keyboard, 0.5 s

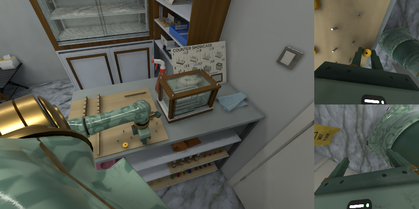R 158 876 -284, 1 100 1, -91 1 42, 110. L -68 617 376, -1 100 -1, 34 0 -94, 26. Base. Camera 1517, 0 71 71, 100 0 0

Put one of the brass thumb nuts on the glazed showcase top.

L> r106 w1 x9
